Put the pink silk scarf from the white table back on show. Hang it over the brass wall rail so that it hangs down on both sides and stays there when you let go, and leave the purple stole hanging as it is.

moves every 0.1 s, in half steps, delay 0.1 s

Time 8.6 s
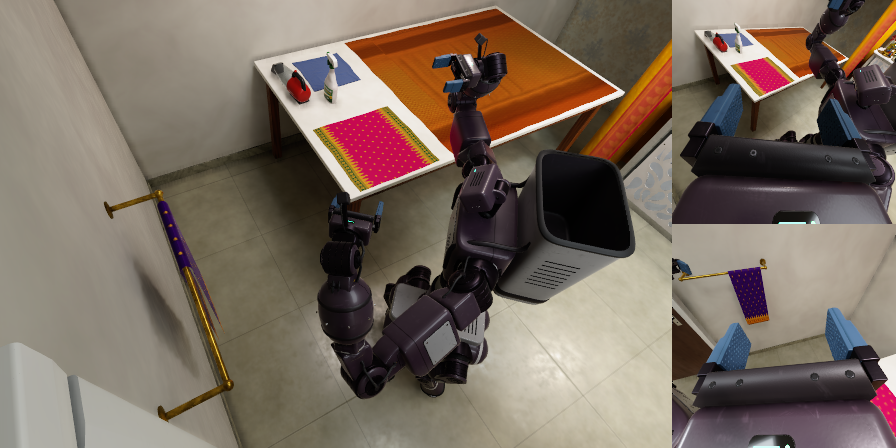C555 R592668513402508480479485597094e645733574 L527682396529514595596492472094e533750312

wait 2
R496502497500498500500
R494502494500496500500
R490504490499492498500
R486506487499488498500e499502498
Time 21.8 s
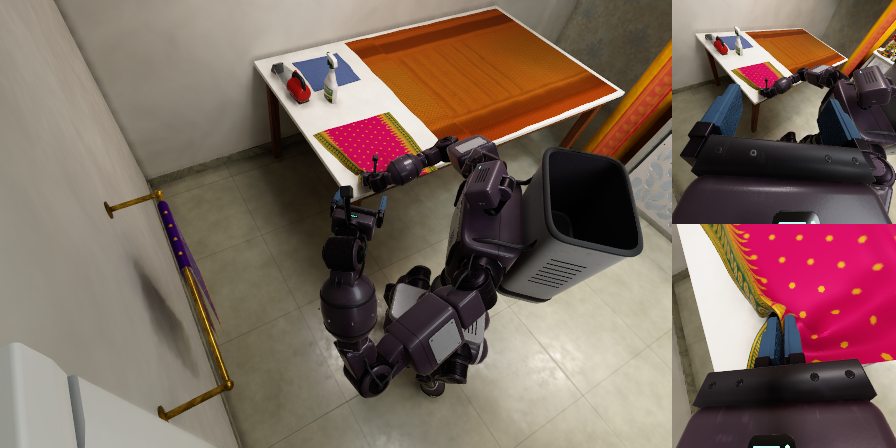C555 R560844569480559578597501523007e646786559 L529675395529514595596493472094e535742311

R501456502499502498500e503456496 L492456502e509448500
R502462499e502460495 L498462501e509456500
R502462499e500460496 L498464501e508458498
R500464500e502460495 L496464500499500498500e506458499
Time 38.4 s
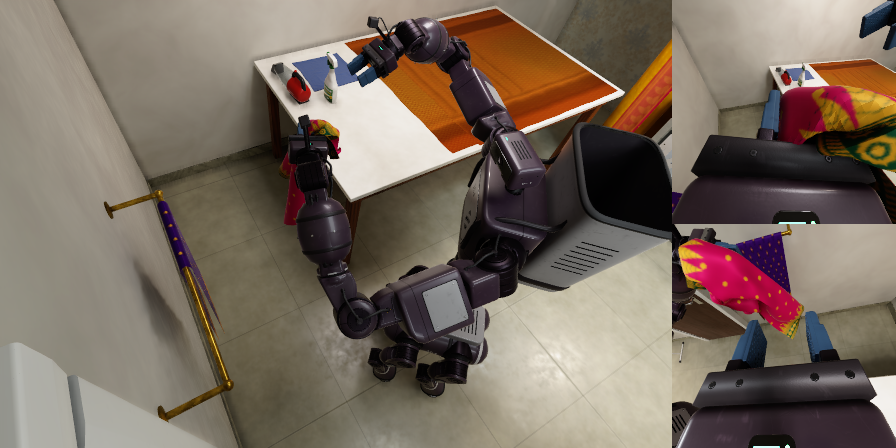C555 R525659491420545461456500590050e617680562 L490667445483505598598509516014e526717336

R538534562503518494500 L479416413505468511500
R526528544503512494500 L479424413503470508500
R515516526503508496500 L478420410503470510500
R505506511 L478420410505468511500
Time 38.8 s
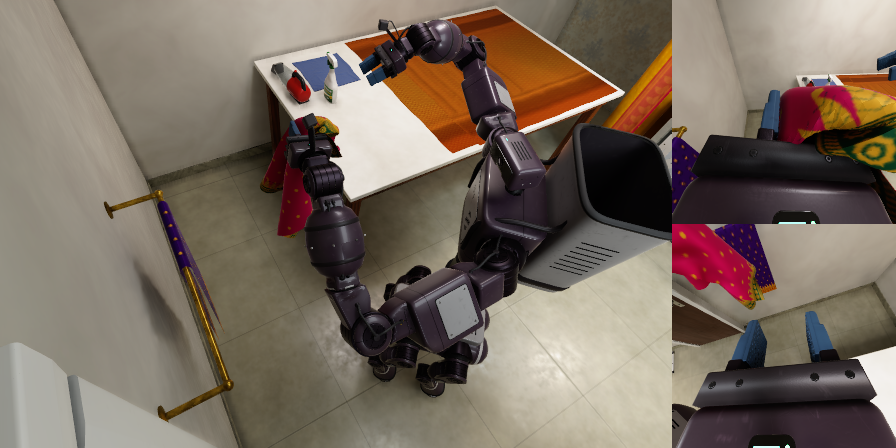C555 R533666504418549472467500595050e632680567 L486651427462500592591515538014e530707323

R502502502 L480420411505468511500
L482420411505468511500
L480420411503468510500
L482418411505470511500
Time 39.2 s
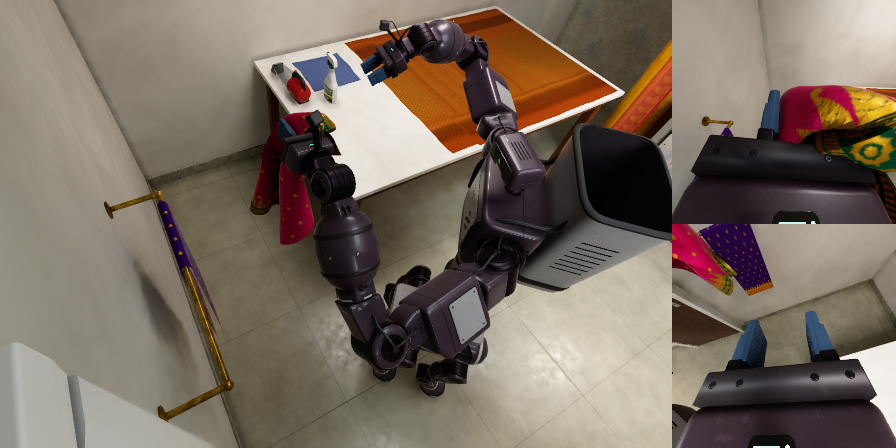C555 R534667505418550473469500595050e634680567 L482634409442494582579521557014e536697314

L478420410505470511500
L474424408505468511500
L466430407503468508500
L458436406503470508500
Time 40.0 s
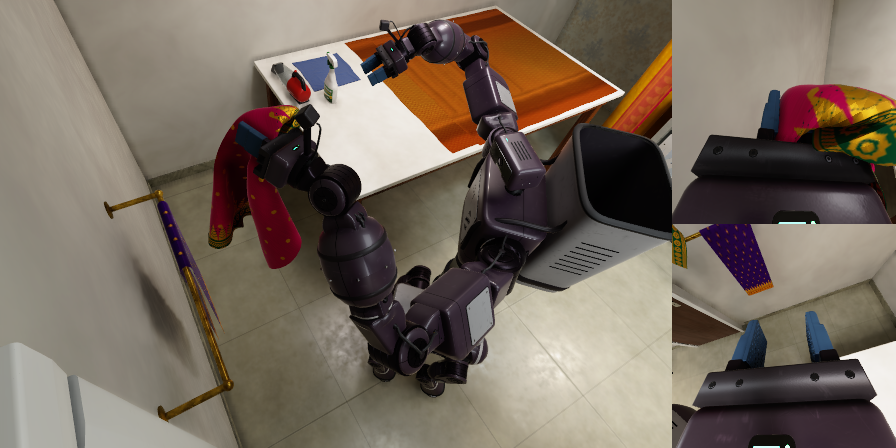C555 R534667505418550473469500595050e634680567 L467606370416480551545525585014e542684309

L416480418503478506500
L411490424503482506500
L407496425501482506500
L405498429501484506500
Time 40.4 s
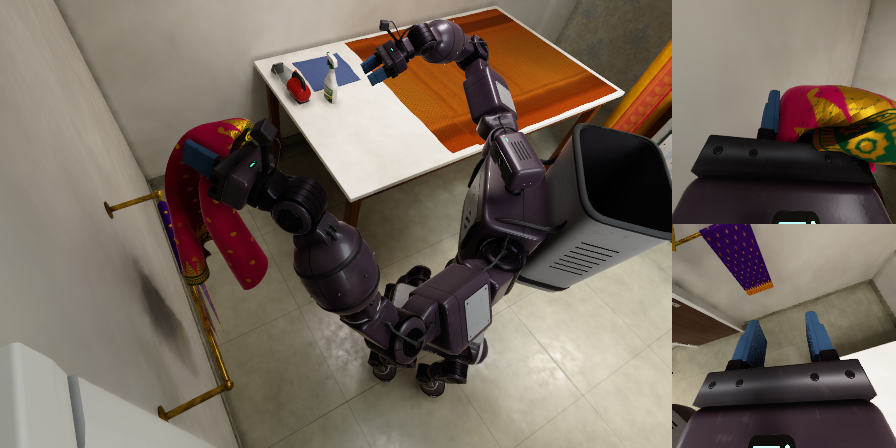C555 R534667505418550473469500595050e634680567 L450601353411475537531525592014e539681314

L410498434501484506500
L421500441501486504500
L432500449501488504500
L445498460501490504500
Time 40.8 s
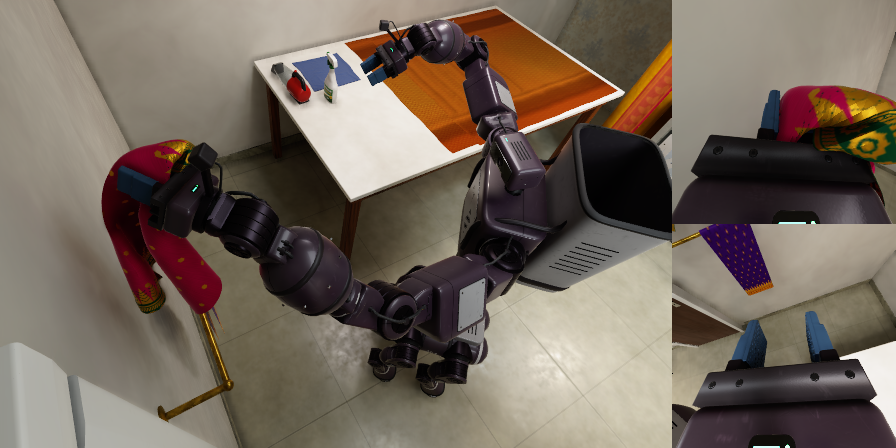C555 R534667505418550473469500595050e634680567 L431601339408472527520526595014e535675325

L459498472502492502500
L478500487e501462538
Le500486512
hold
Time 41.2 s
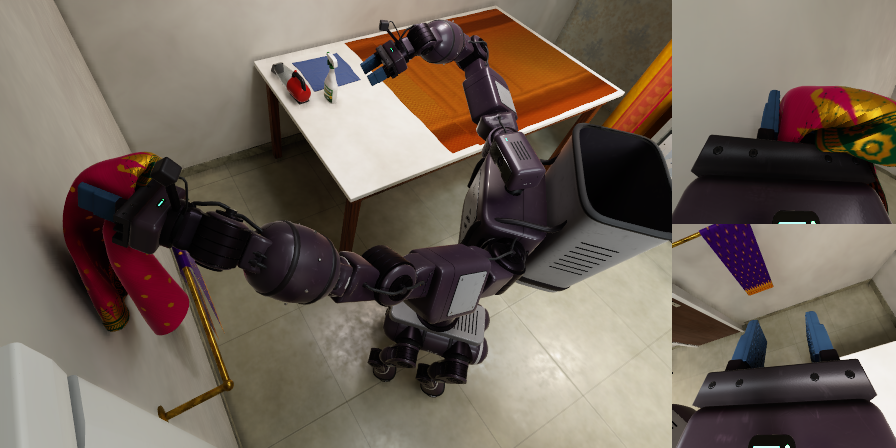C555 R534667505418550473469500595050e634680567 L423601333407470522515525596014e535665337

hold
hold
hold
hold
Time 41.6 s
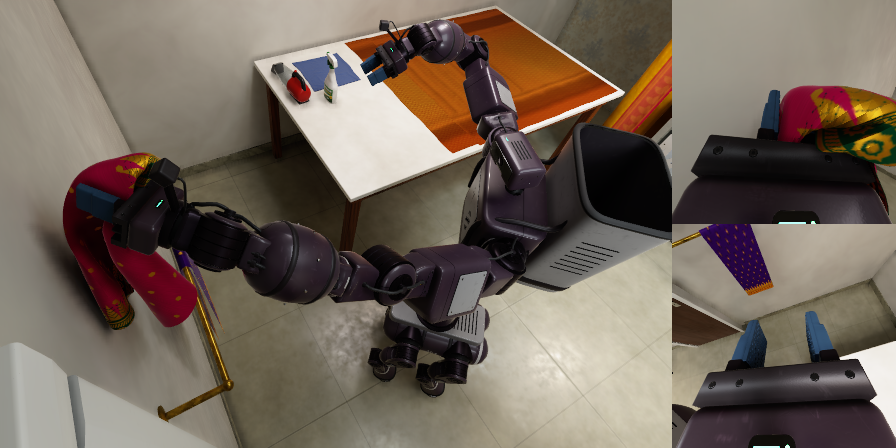C555 R534667505418550473469500595050e634680567 L422601333407470522514525596014e534665337

hold
hold
hold
hold
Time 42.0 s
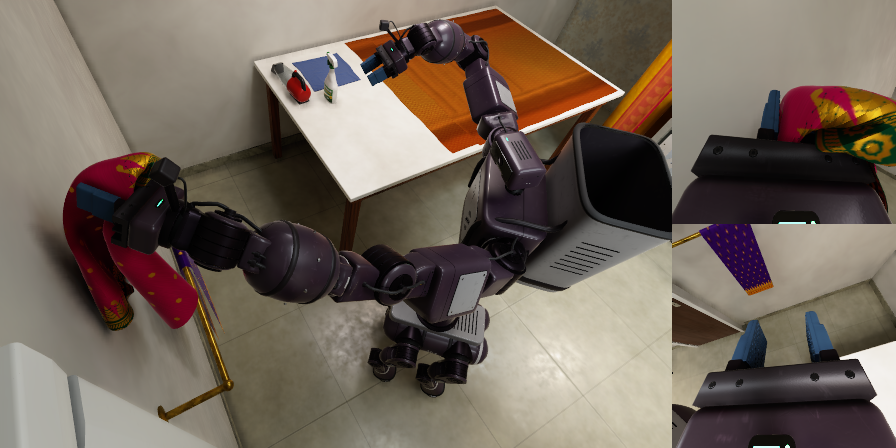C555 R534667505418550473469500595050e634680567 L422601333407470522514525596014e534665337

hold
hold
hold
hold
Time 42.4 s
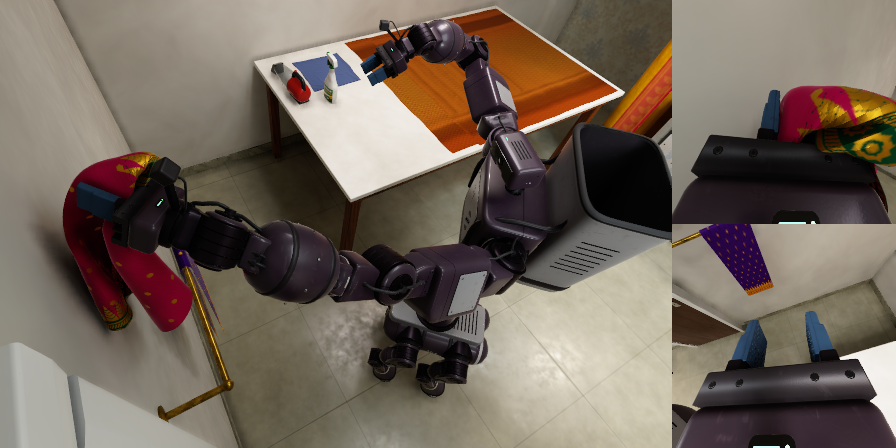C555 R534667505418550473469500595050e634680567 L422601333407470522514525596014e534665337

hold
hold
hold
hold
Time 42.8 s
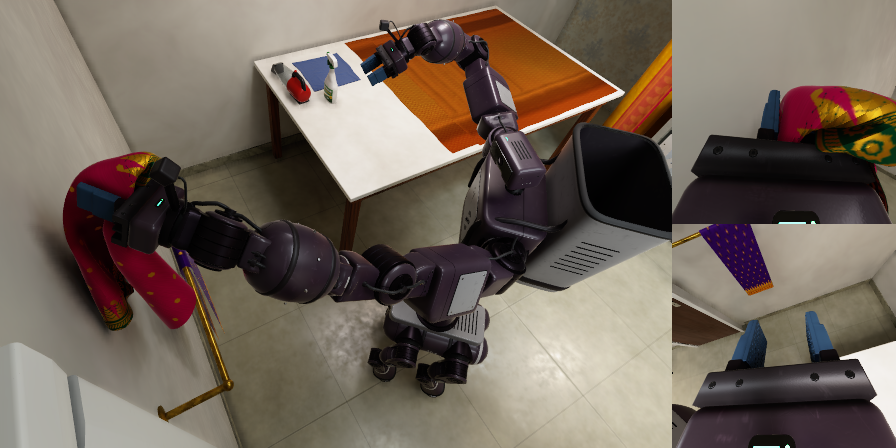C555 R534667505418550473469500595050e634680567 L422601333407470522514525596014e534665337

hold
hold
hold
hold
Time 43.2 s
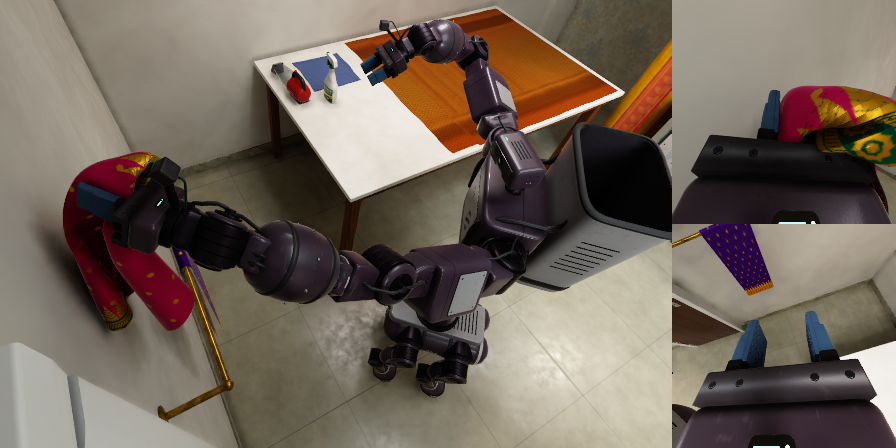C555 R534667505418550473469500595050e634680567 L422601333407470522514525596014e534665337

hold
L496522497496502499500
L491546493492506497500
L486572486489508494500
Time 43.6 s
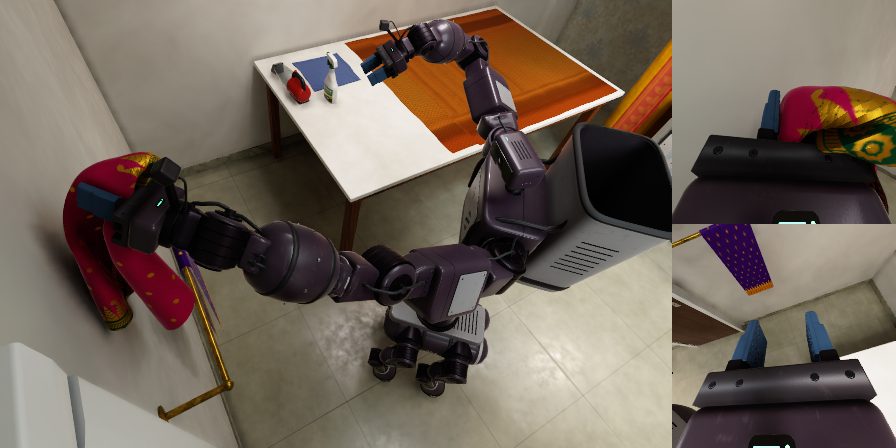C555 R534667505418550473469500595050e634680567 L422602333407470523515526595014e534667336

L484584486485510492500
L483592488483510492500
L485592488483512492500
L485592488483512492500
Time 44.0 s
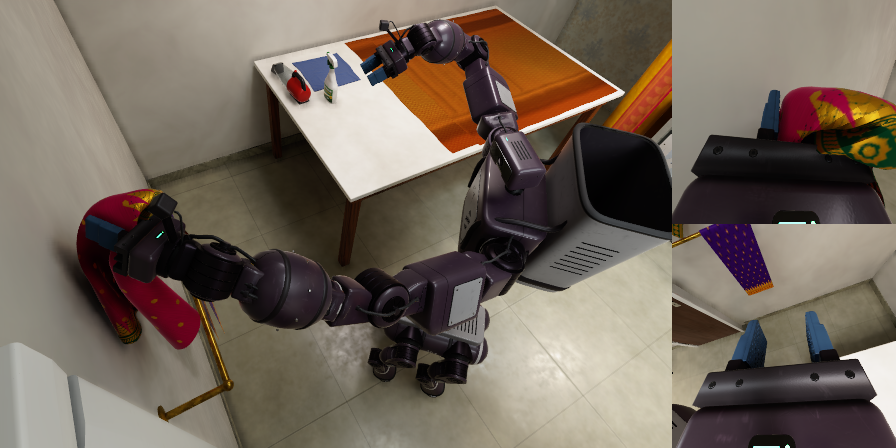C555 R534667505418550473469500595050e634680567 L419618330408477531522534591014e532678330

L485592488485510492500
L489590490485510492500
L491590493487510492500
L495588493489510492500
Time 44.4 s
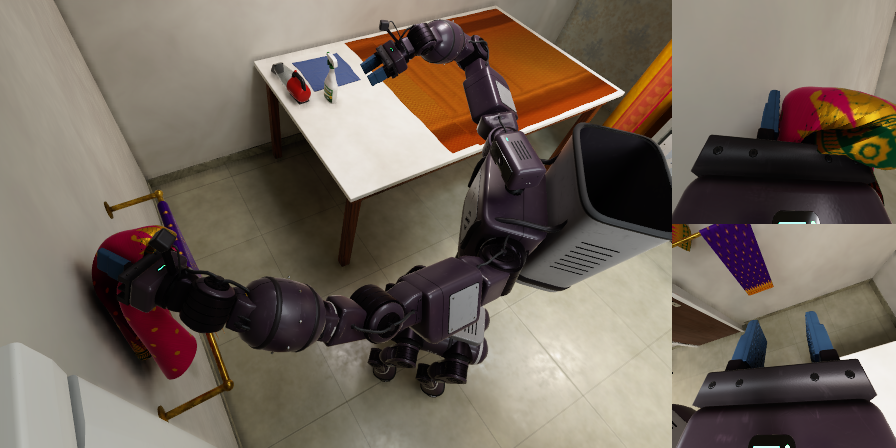C555 R534667505418550473469500595050e634680567 L416637328409487540531543585014e532687325

L497590496491510495500
L498588498491508495500
L498586500493508495500
L502584502494508497500
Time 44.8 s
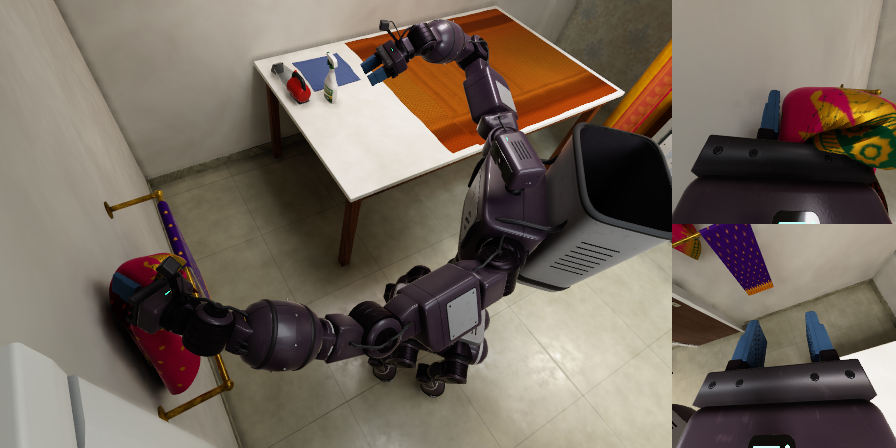C555 R534667505418550473469500595050e634680567 L415656327412494546538547579014e532698320

L503586504496508497500
L504586503496508497500
L504580503496508497500
L503568504496508497500e504542497
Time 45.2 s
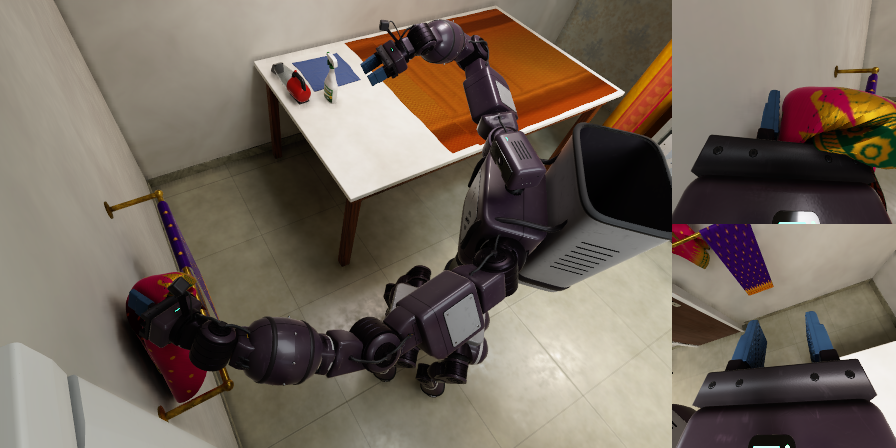C555 R534667505418550473469500595050e634680567 L416676327414497552544549575014e534712316

L503550504496506497500e502534502
L502528502e502518500
hold
hold
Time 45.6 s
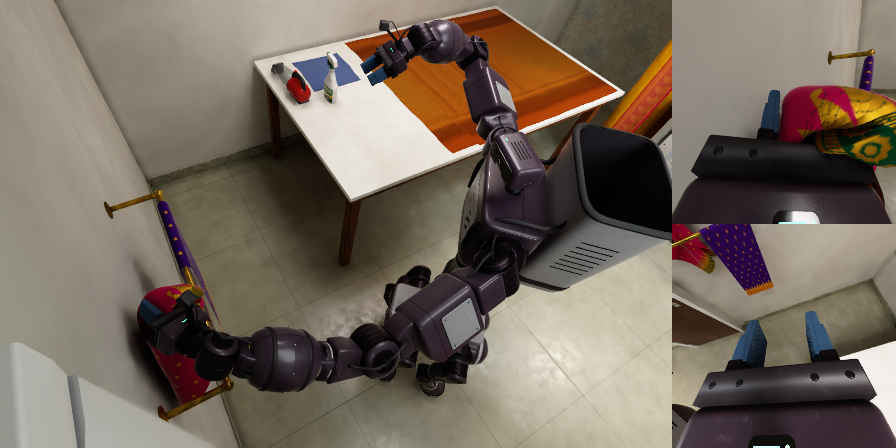C555 R534667505418550473469500595050e634680567 L416684328416500555547550573014e535717316

hold
hold
hold
hold
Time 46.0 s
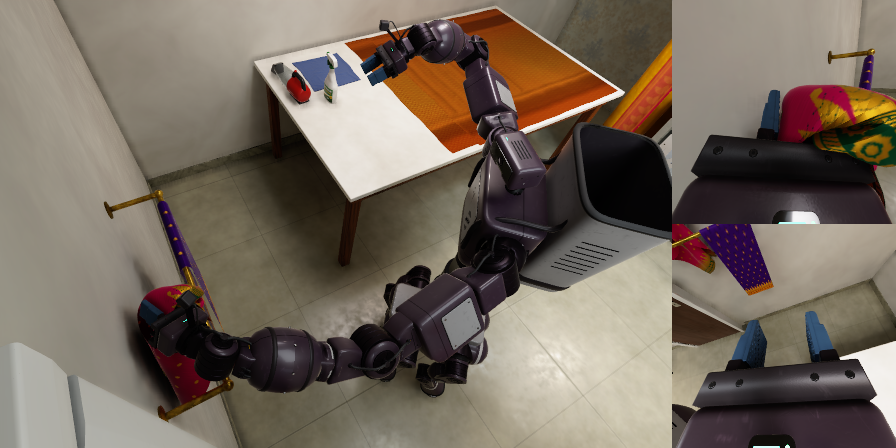C555 R534667505418550473469500595050e634680567 L416684328416500555547550573014e535716315

hold
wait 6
L519498509498502502500
L540498519494502503500
L559496528491504507500
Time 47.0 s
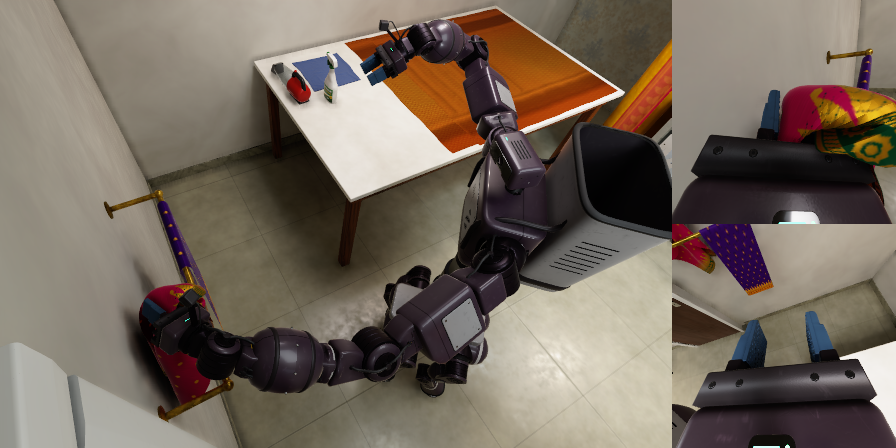C555 R534667505418550473469500595050e634680567 L419684329416500555547551572014e536717314

L568494533491506507500
L572496538489506507500
L572496538489506509500
L572498536489506509500
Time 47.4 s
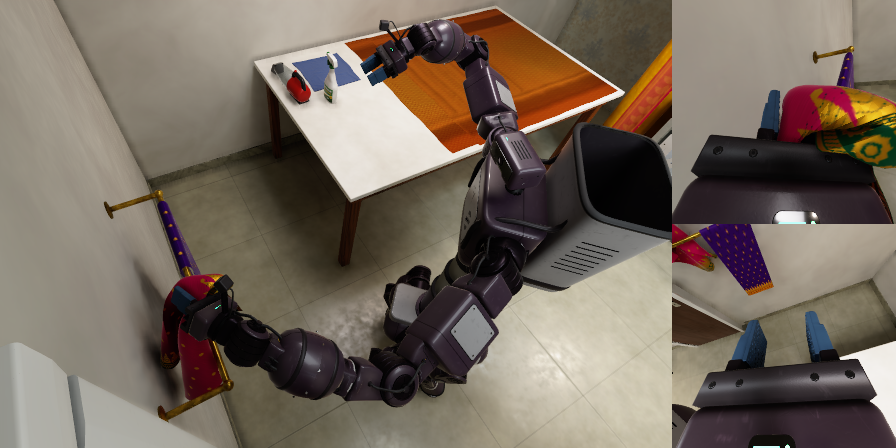C555 R534667505418550473469500595050e634680567 L433683336418500557546559566014e546723302

L570500536487504508500
L568514535485504510500
L564528535482504514500
L559540530480504515500
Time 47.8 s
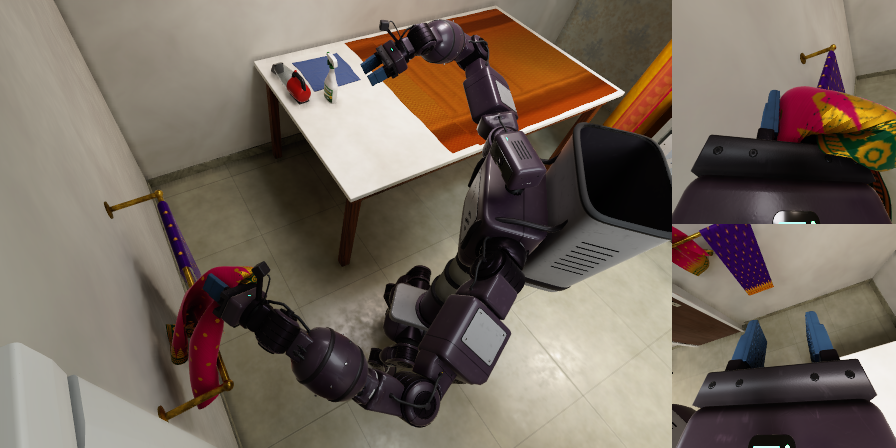C555 R534667505418550473469500595050e634680567 L447685343420500560544568559014e556724292

L555546527478504517500
L549556525476502517500e541526477
L543560524475502519500e539528481
L536566521475502519500e534526484
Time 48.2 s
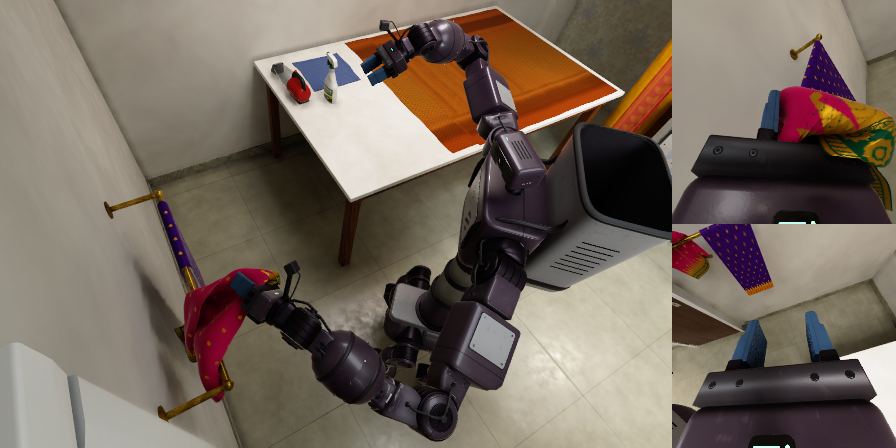C555 R534667505418550473469500595050e634680567 L458695349421500561535582546014e566728286

L532570516475502519500e532528488
L526574514473502521500e529532492
L521574511473502521500e525536497
L511578508471500520500
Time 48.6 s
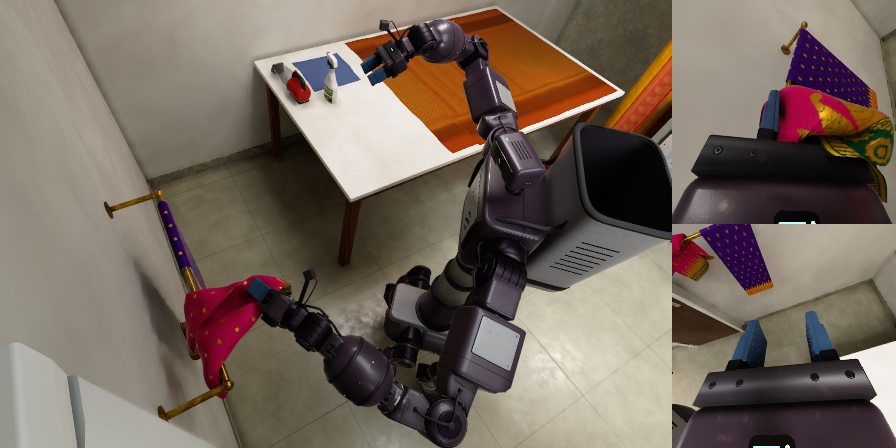C555 R534667505418550473469500595050e634680567 L464710352421499562522593529014e573734283

L504578503471500522500
L496578499471500522500
L491578495471500522500
L483574492469500522500
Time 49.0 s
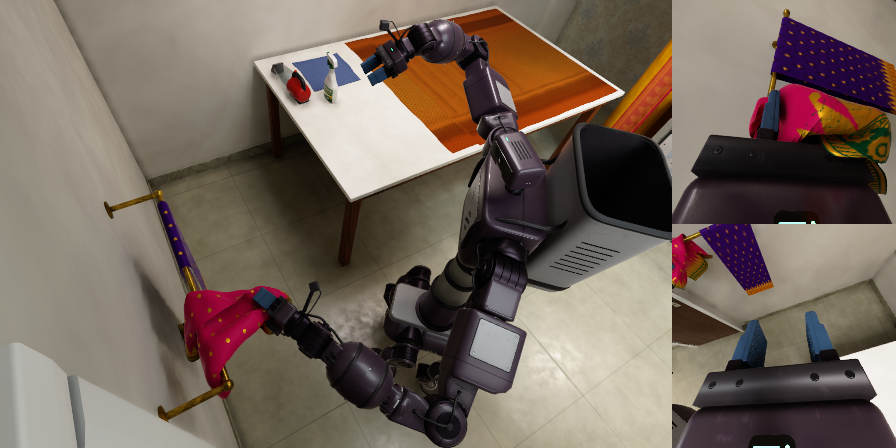C555 R534667505418550473469500595050e634680567 L464728352421500562505600507014e577746285

L477570489469500524500
L471562488469500522500
L472556486473500521500
L477544489478500517500
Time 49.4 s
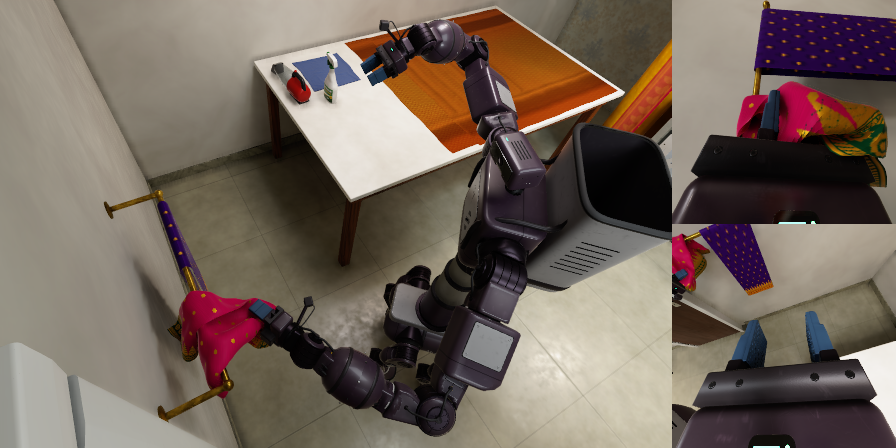C555 R534667505418550473469500595050e634680567 L460740350421500562491599488014e576758292

L483532492484500512500
L491514495491500507500
hold
hold
